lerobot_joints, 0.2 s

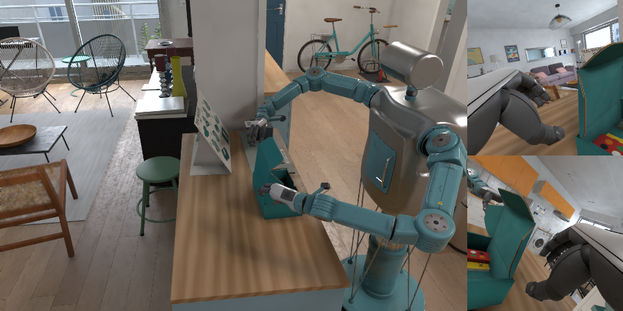R joints 107 52 -123 80 17 35 85, 595 -196 1019, 17 60 -78, 55 60 58, 50, tips 15 14 124, 21 79 125, 4 79 125. L joints 61 55 -58 94 110 -23 -7, 598 173 1019, 18 -70 -69, -84 25 -48, 50, tips 15 -14 124, 21 -79 125, 4 -79 125. Torso joints 298. Base. Camera 809 1114 1737, -7 -86 -50, -100 10 -2
{"right_j1.pos": 107.0, "right_j2.pos": 52.2, "right_j3.pos": -122.8, "right_j4.pos": 80.5, "right_j5.pos": 16.9, "right_j6.pos": 35.3, "right_j7.pos": 85.0, "right_grip.pos": 52, "right_thumb_x.pos": 15.3, "right_thumb_y.pos": 14.3, "right_thumb_z.pos": 124.0, "right_index_x.pos": 20.8, "right_index_y.pos": 79.4, "right_index_z.pos": 125.2, "right_middle_x.pos": 3.8, "right_middle_y.pos": 79.4, "right_middle_z.pos": 125.0, "left_j1.pos": 61.4, "left_j2.pos": 54.8, "left_j3.pos": -58.1, "left_j4.pos": 93.5, "left_j5.pos": 109.9, "left_j6.pos": -22.6, "left_j7.pos": -6.8, "left_grip.pos": 52, "left_thumb_x.pos": 15.4, "left_thumb_y.pos": -14.2, "left_thumb_z.pos": 124.2, "left_index_x.pos": 20.9, "left_index_y.pos": -78.9, "left_index_z.pos": 125.2, "left_middle_x.pos": 4.0, "left_middle_y.pos": -79.3, "left_middle_z.pos": 125.0, "t1.pos": 297.6, "forward.pos": 0.0, "left.pos": 0.0, "turn_left.pos": 0.0}

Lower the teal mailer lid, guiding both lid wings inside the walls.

{"right_j1.pos": 106.8, "right_j2.pos": 51.7, "right_j3.pos": -123.0, "right_j4.pos": 82.0, "right_j5.pos": 22.2, "right_j6.pos": 29.4, "right_j7.pos": 92.8, "right_grip.pos": 52, "right_thumb_x.pos": 15.3, "right_thumb_y.pos": 14.4, "right_thumb_z.pos": 124.0, "right_index_x.pos": 21.3, "right_index_y.pos": 79.1, "right_index_z.pos": 125.3, "right_middle_x.pos": 3.7, "right_middle_y.pos": 78.7, "right_middle_z.pos": 125.0, "left_j1.pos": 69.1, "left_j2.pos": 56.4, "left_j3.pos": -69.4, "left_j4.pos": 95.7, "left_j5.pos": 99.3, "left_j6.pos": -15.7, "left_j7.pos": 18.7, "left_grip.pos": 52, "left_thumb_x.pos": 15.6, "left_thumb_y.pos": -14.9, "left_thumb_z.pos": 124.3, "left_index_x.pos": 20.9, "left_index_y.pos": -78.6, "left_index_z.pos": 125.3, "left_middle_x.pos": 4.0, "left_middle_y.pos": -78.7, "left_middle_z.pos": 125.4, "t1.pos": 297.5, "forward.pos": 0.0, "left.pos": 0.0, "turn_left.pos": 0.0}
